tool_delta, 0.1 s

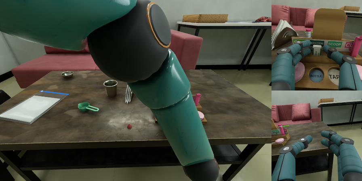R 447 244 178, 8 1 100, 100 3 -8, 21, tips 0 -20 146, 12 18 147, -12 18 146. L 145 285 372, 0 1 100, 100 0 0, 29, tips 0 24 145, 12 -23 146, -12 -23 147. Base. Head 14 32. Camera 340, 0 52 85, 100 0 0

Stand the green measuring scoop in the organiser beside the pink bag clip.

R500500500500500500499t500500500i500500500m500500500 L505501484500500500501t500500500i500500500m500500500 B500500500
